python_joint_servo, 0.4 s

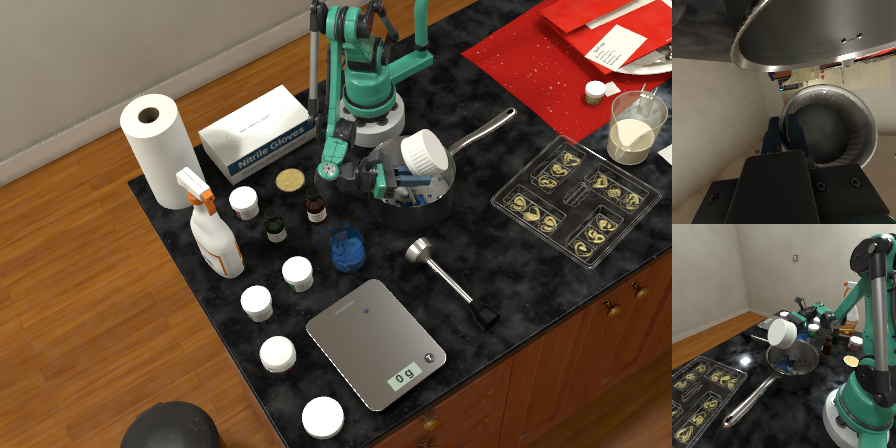R joints 46 33 150 74 110 84, 288 -64 154, 41 88 -26, -91 42 0, 9. Camera 1038 -574 1314, -53 23 -82, 52 85 -10
arm.servo_j([0.800, 0.568, 2.612, 1.292, 1.924, 1.474])
arm.gripper.move(0.009)

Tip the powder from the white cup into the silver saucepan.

arm.servo_j([0.604, 0.100, 2.103, 0.658, 1.676, 1.438])
arm.gripper.move(0.000)
